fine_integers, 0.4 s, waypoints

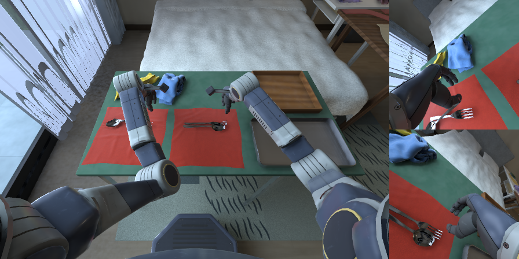R 578 -139 873, -5 -1 -100, 100 1 -5, 30, tips 15 24 124, 23 70 125, 7 69 125, -10 40 66, -22 39 60. L 587 186 878, -4 1 -100, -100 -1 4, 29, tips 15 -25 124, 24 -69 125, 6 -69 125, -10 -40 66, -21 -39 60. Base. Head 0 57. Camera 73 -1 1452, 56 0 -83, 0 -100 0
57832,-13874,87295,-21945,-22068,561,3019,1476,2409,12437,2341,6960,12537,658,6896,12495,-986,4038,6580,-2172,3883,5958,58656,18627,87812,22074,-21963,-547,2913,1499,-2513,12425,2364,-6945,12513,638,-6908,12508,-1012,-4010,6605,-2149,-3914,5990,0,0,0,-10,9988

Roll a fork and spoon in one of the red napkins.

60449,-17374,85312,-21929,-22012,604,3018,1494,2382,12432,2338,6967,12535,655,6903,12492,-987,4043,6594,-2154,3877,5952,60754,8249,85577,22030,-21930,-614,2971,1512,-2479,12404,2362,-6971,12512,639,-6940,12488,-1036,-4015,6634,-2115,-3916,6049,-3,1,-1,-15,9982
